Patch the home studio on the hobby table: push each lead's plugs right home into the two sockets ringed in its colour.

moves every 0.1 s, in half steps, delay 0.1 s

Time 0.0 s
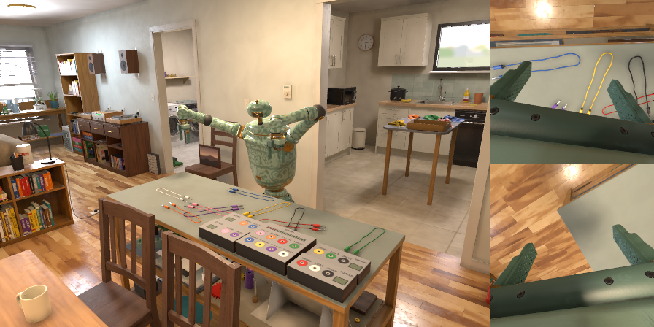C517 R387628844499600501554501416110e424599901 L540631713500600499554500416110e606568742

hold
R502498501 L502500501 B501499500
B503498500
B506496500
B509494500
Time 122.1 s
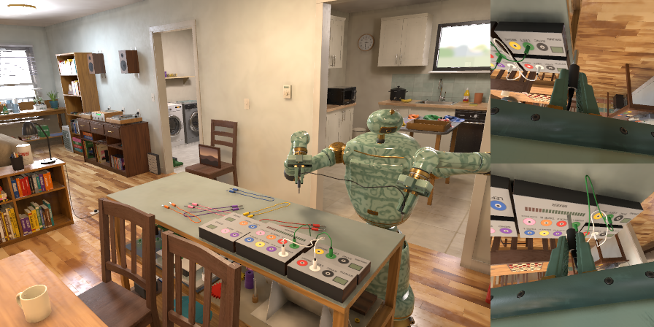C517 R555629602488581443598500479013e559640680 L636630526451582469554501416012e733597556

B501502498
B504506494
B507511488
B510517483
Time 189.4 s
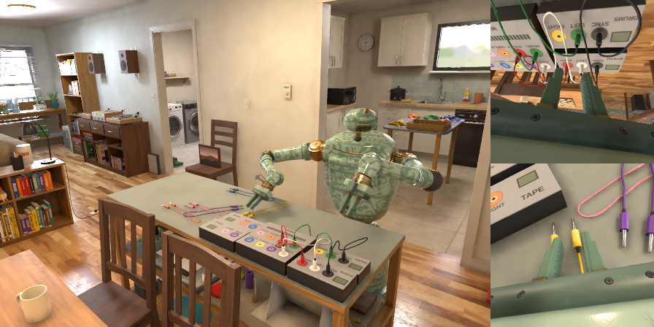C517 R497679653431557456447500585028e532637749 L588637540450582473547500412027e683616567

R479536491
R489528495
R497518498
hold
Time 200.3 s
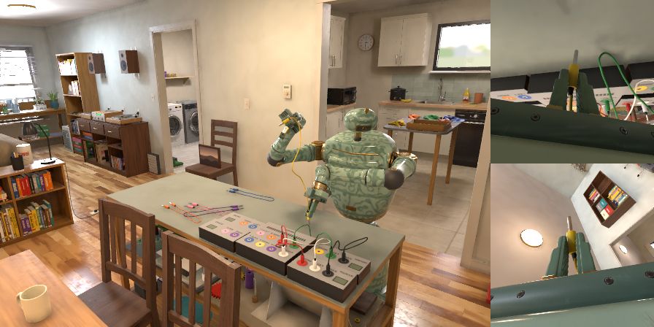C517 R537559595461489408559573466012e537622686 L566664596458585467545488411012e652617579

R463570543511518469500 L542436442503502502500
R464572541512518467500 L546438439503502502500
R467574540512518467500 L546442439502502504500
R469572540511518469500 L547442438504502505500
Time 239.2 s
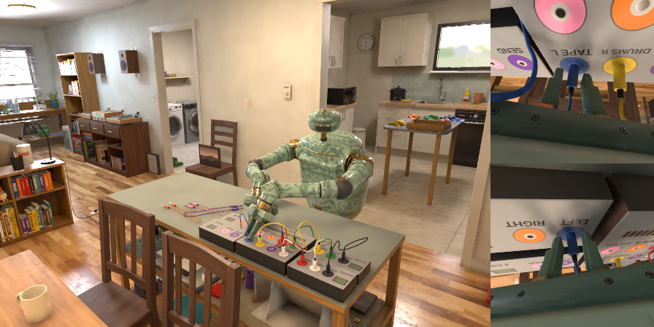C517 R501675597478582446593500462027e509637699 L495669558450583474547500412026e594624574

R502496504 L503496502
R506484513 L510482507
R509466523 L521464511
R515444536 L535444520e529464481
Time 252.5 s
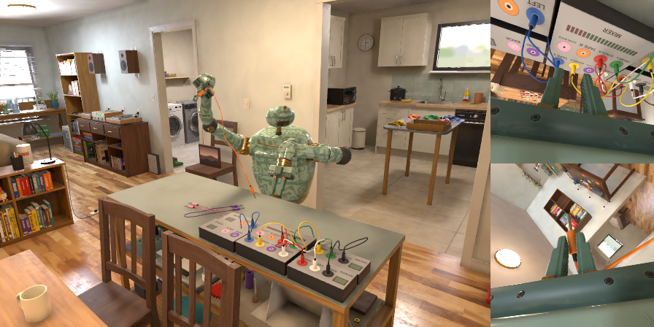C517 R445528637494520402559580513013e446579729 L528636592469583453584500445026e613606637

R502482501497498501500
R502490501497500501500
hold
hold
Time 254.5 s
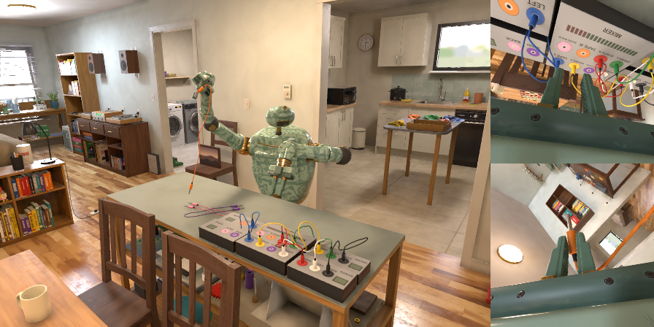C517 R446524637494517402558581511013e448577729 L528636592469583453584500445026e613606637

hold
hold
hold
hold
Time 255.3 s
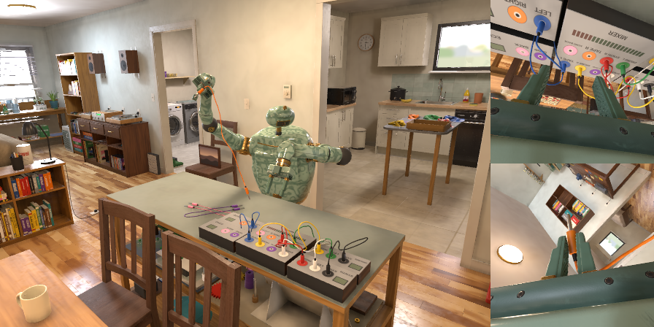C517 R446527637494517402558581511013e446579729 L525637597466583456579500439071e613607637

R499548502 L443514592499528502500
R501552503 L444514595500524500500
R502552501e466536519 L444512595502522501500
R502552501e470534517 L444512595502524501500
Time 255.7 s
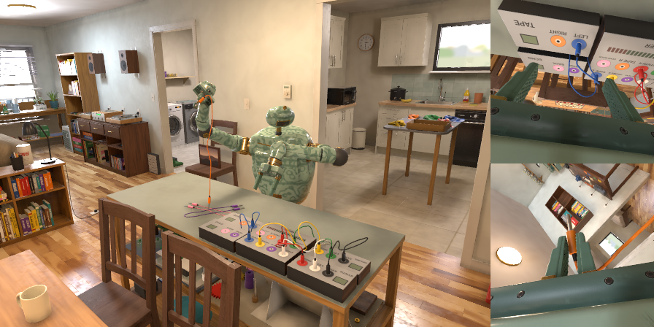C517 R446538637494517402558581510013e438587730 L513640616457582462566500425093e608608637

R501550503 L446514594500524500500
R502548501 L446514594500524500500
R502540501 L445512593502524501500
R501532503 L446512594502524501500
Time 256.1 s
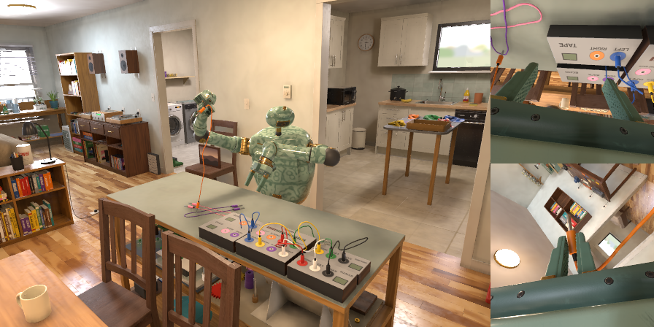C517 R446549637494517402558581511013e433595734 L501643637451582471551500414093e599607636

R502520501 L447514592500526500500
R502512501 L451514587499528502500
R501504503 L465508561499524502500
L483502534500516500500
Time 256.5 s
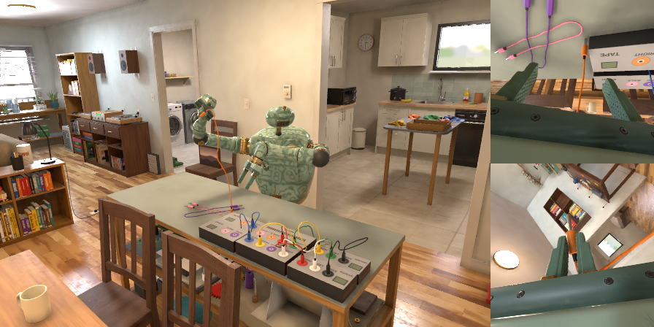C517 R445553637494517402558581511013e430599735 L490647655446582480534500406093e586608638

L493500515502508501500
hold
hold
hold
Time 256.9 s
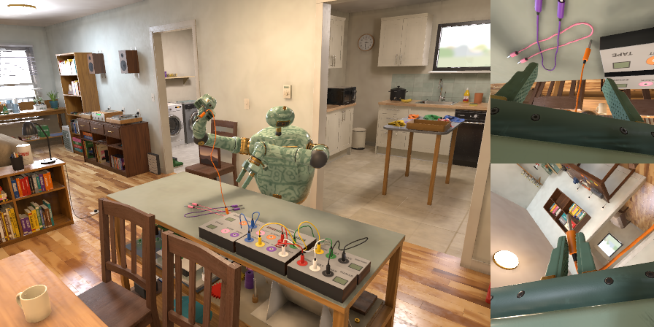C517 R445553637494517402558581511013e430599735 L488647658445582483529500404093e584610638

hold
hold
hold
hold
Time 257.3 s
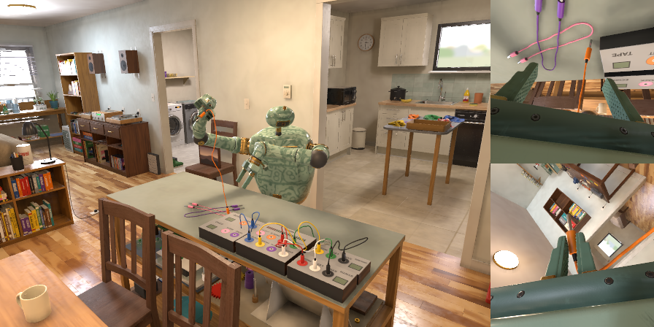C517 R445553637494517402558581511013e430599735 L488647658445582483529500404093e584610638

L502498501
hold
hold
hold
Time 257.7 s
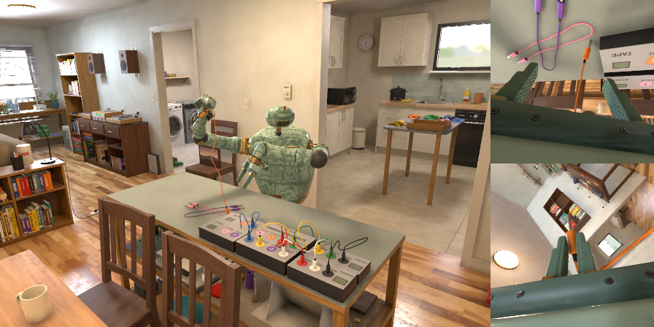C517 R445553637494517402558581511013e430599735 L488647658445582483529500404093e584610638

hold
hold
hold
hold
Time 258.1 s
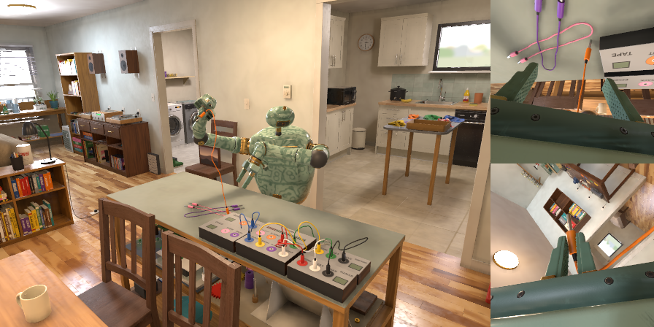C517 R445553637494517402558581511013e430599735 L488647658445582483529500404093e584610638

hold
hold
L495516492498500492460
L489534484497500486460
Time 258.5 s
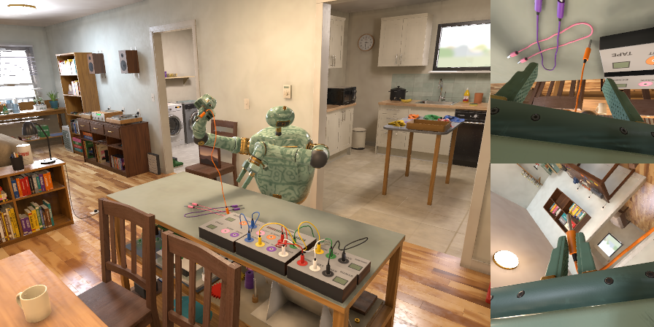C517 R445553637494517402558581511013e430599735 L488647658446582483529500404092e584610638

L481552474496500483463
L476562468496500481500
L472566465496500483500
L468564465497500486500
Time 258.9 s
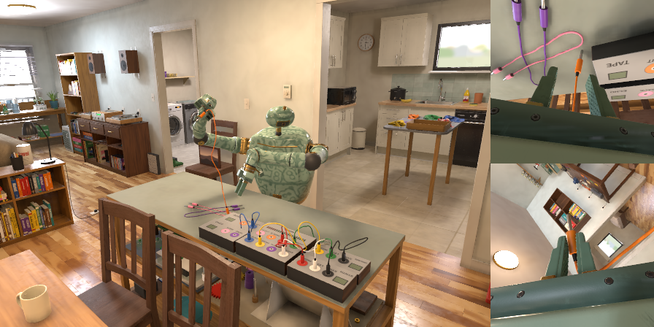C517 R445553637494517402558581511013e430599735 L483659652457589482528494404042e577613640

L462562466496500488500
L457558467496500488500
L455548471
L458536477
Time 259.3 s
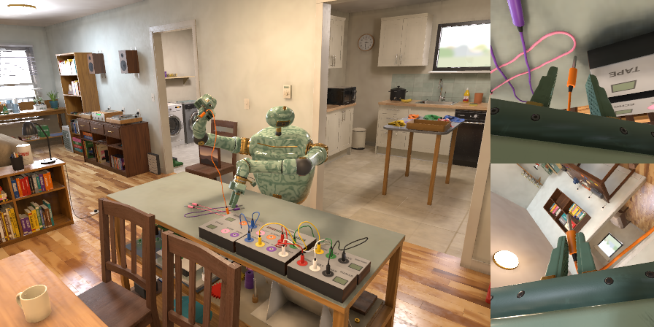C517 R445553637494517402558581511013e430599735 L475673644466592480527490404042e566620644

L468522484
L478510490
hold
L497498501
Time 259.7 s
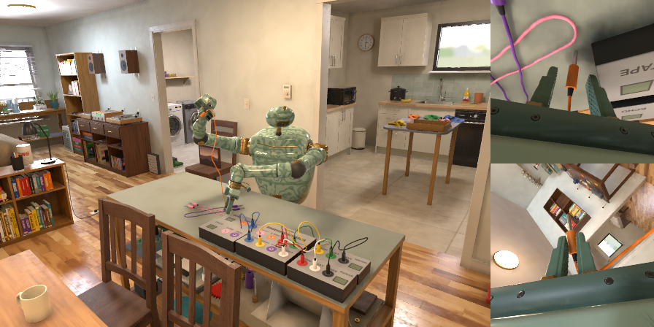C517 R445554637494517402558581511013e430599735 L468678641466592480528489404042e559625648

hold
hold
hold
hold
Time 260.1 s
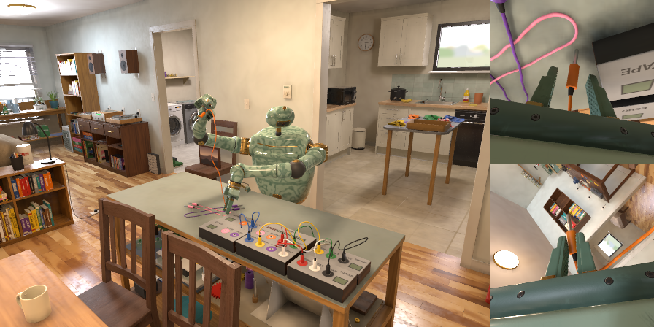C517 R445553637494517402558581511013e430599735 L468677641466592480528489404042e559625648

hold
hold
L500498500502500494500
L500498500505500489460
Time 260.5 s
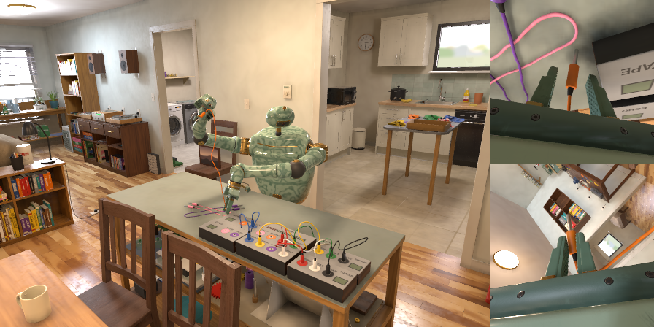C517 R445553637494517402558581511013e430599735 L468677641466592480528489404042e559625648

L499498502503500492460
L501498503501500498472
hold
hold
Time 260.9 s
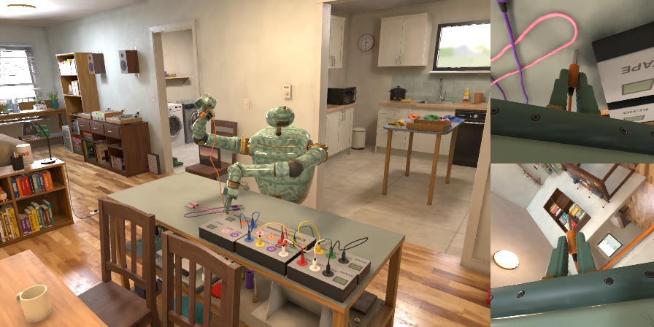C517 R445553637494517402558581511013e430599735 L468677641470594482527490404013e557624649

L500500500
hold
hold
R499502502501500498500 L502496501
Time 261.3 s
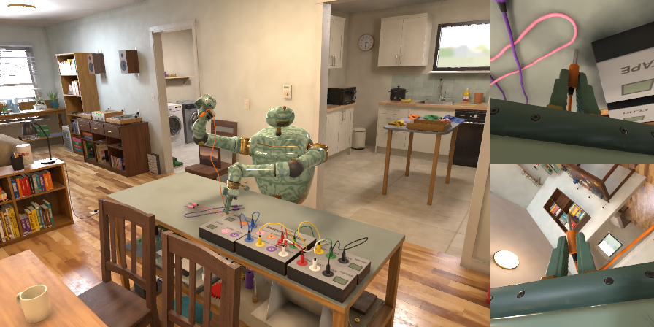C517 R445553637494517402558581511013e430599735 L468677641470594482527490404012e557625649

R487514508503504495500 L502476501
R474530519506510487500 L504450498
R468552524510516480500 L510422495
R468570524515520476500 L521404490
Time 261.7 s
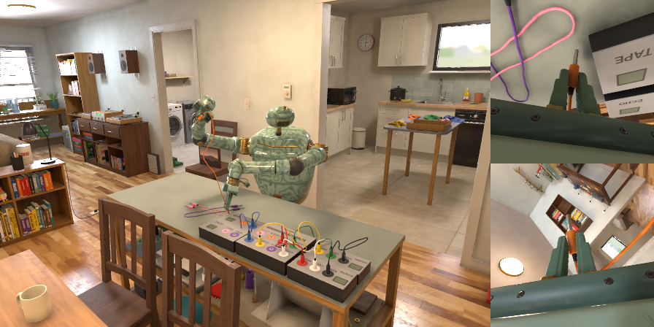C517 R441558639491521403564576510013e429600737 L469670641470594482527490404012e557622649

R477578521516522475500 L530398483501498498500e523436494
R488582518516522475500 L537400479
R497582515516522475500 L545402474499494502500
R504582512516520472500 L550410470498490506500
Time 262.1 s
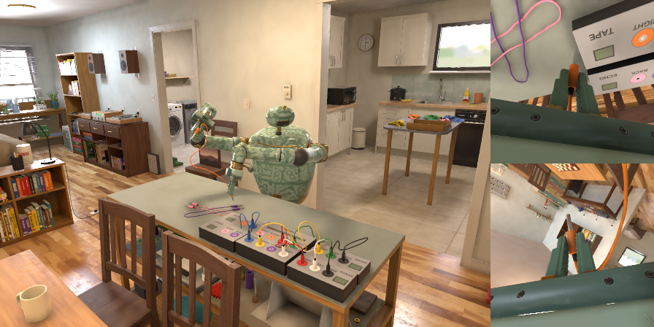C517 R437576644480534408578562506013e425604743 L476648637470594482528490404012e562609647

R510582511516520472500 L556414465498486506500
R512582510516522475500 L563418462498484506500
R515580510517522473500 L569426459499484509500
R519578508516522472500 L576436456499482509500
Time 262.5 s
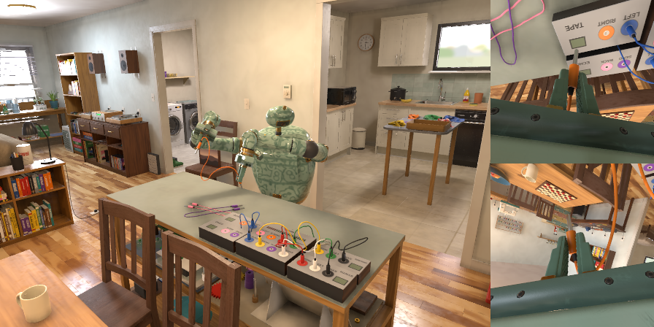C517 R439594646474548416589545498013e424607745 L488630629467592477538491408012e574599644

R521576504516522472500 L581444452499480509500
R523574505516522475500 L584454452498480511500
R524570506516522475500 L587466447498480511500
R526568505515522474500 L591478444498478511500
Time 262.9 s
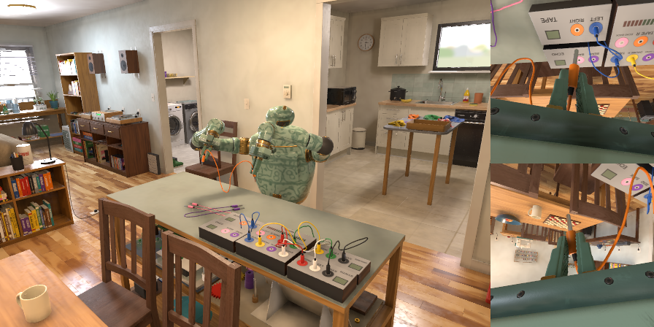C517 R443611647471563427595527486013e424609743 L506619618464589471552493415012e591595641

R523562505516520472500 L592490445496478509500
R523556505516520472500 L591502447498478511500
R521548504515522474500 L591516447498478511500
R518540505515522476500 L590526449498480511500
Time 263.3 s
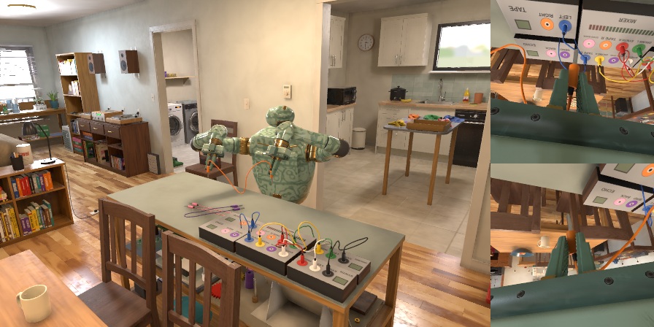C517 R448624648475575439596510472013e425609739 L526618606462585463566497425012e610597639

R512524503512516482500 L586538451499484509500
R506510502506510487500 L579544456498488506500
R503502502503504492500 L557538468
L535528482
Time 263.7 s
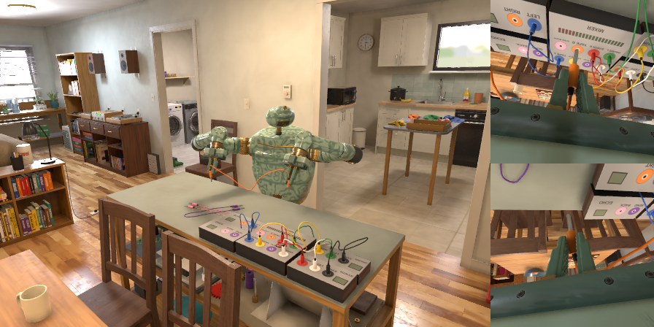C517 R450629648478582447593500462013e427608736 L544627596461582458574500433012e627606641

L517514492500498500500
L506504499
hold
hold
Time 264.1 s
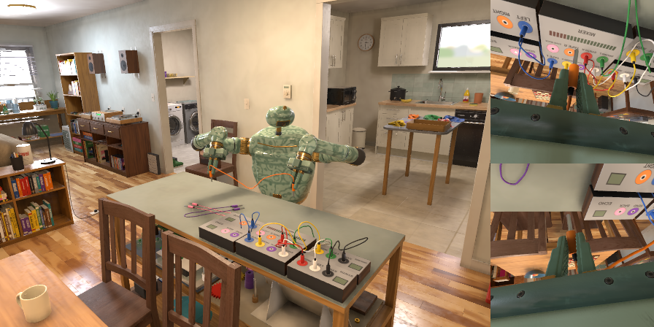C517 R450629648479583448593500462013e427608736 L547629594462582457574500433012e631609642

hold
R515500488499502502500 L485496486
R535500472496506502500 L470494466
R554500454496506502500 L452494445
R569500442496506502500 L439494432
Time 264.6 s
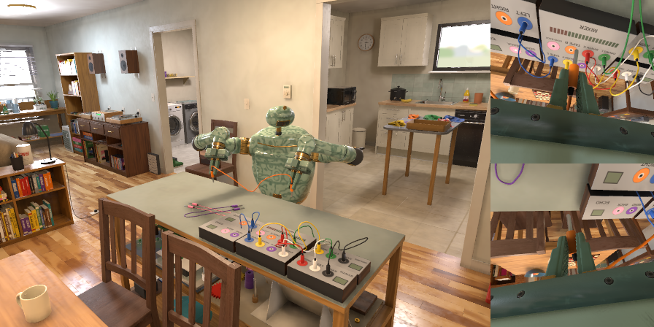C517 R454629645477582447592500460013e429607733 L544629590462582458574500433012e627609640

R575502436496506502500 L434494426497500501500
R577502436494506501500 L432496425e399490490
R577502436494506501500 L435506427
R577504436494504501500 L440520435
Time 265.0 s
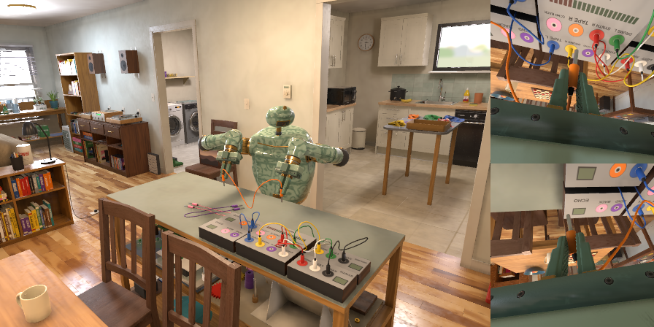C517 R469630632473580447590501456013e441604717 L530629575462583459574501433012e607607636

R577508436494504501500 L459554457
R577510436494506501500 L477584476
R571518439493508503500 L491596485
R560532444492510505500 L490592489
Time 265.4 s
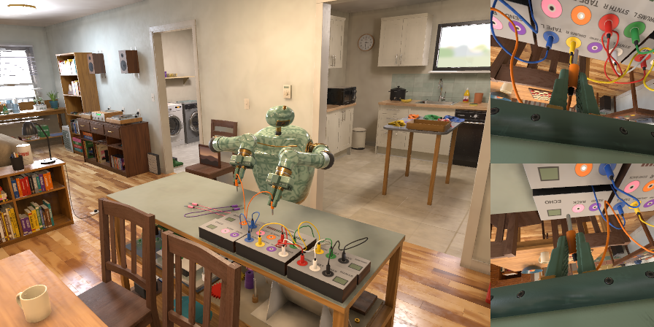C517 R485632617470578445588500452013e459604704 L520640564462582458574500433012e592612636

R531558460492508502500 L490570493
R504582476494504501500 L495544497
R490594486497502501500 L497520501
R492592490
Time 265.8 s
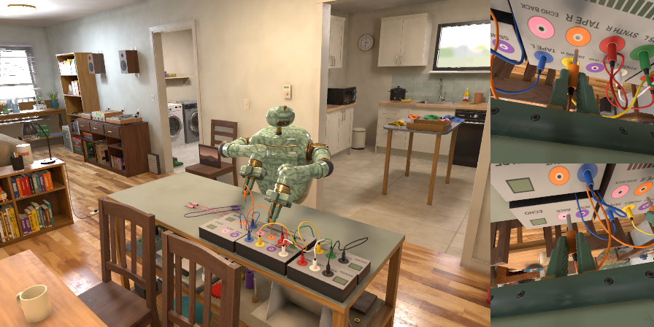C517 R492644608465575444585500447013e470611698 L519656562461582458574500433012e591621636

R494572491
R496546495
R498520499
hold
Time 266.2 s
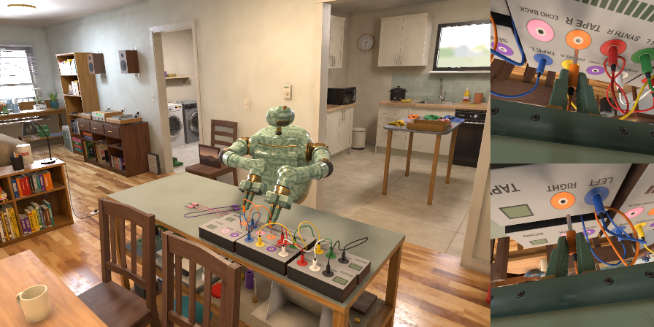C517 R491660606464575444585500447013e470620697 L519657562461582458574500433012e591621636

hold
R494510501 L501508503
R489520502 L501516503
R492518502 L500516500
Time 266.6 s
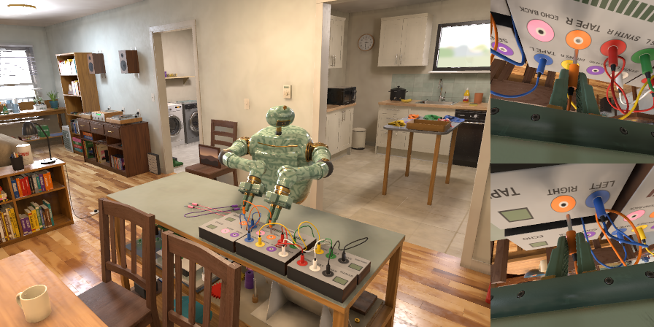C517 R490661606464575444585500447013e470621697 L519657562461582458574500433012e591621636

R497512501 L500510500
R501510503 L501508503
R501510503 L501508503
R499512502 L502510501
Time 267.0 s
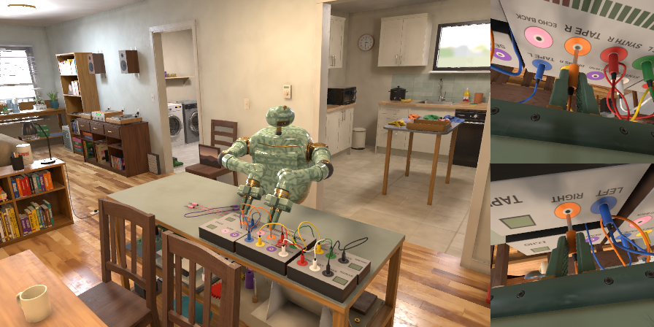C517 R489665606464575444585500447013e469623697 L519661562461582458574500433012e591623636

R500514500 L502512501
hold
hold
L499498502
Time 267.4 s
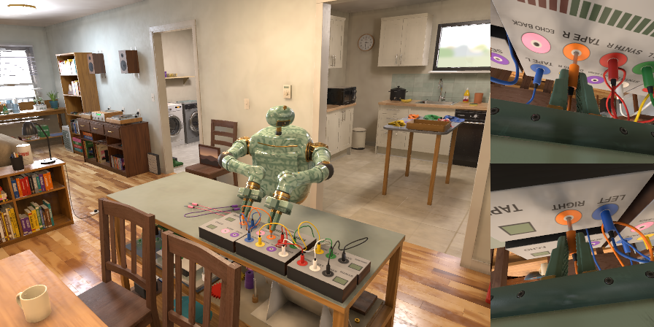C517 R489668605464575444585500447013e469624697 L519663562461582457574500433012e592624636

hold
hold
R499510502e500498500 L501510503
R500522500 L499522502
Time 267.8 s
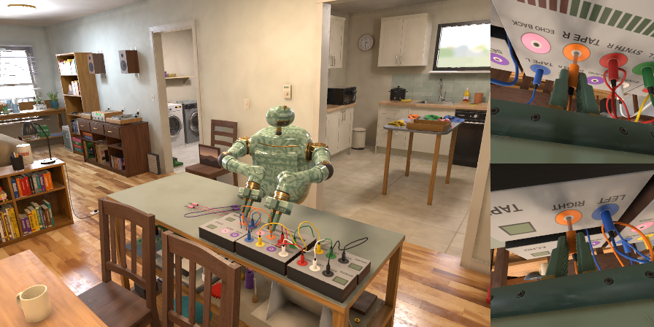C517 R489668605465575444585500447013e469624697 L519663562462582458574500433012e591624636

R498524499 L498526499
R497528498 L498526499e496506500
R497528498 L498528499e498506499
R497534498 L498536499
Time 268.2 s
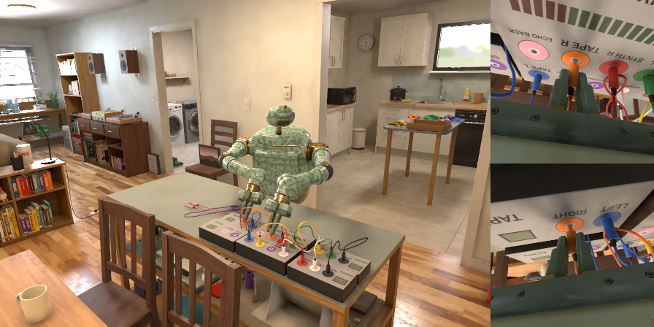C517 R489671606464574443585500447013e469625697 L519666562461582457575500433012e591626636

R497540498 L497542498
R497536498 L498538499502502497500
R497530498
hold
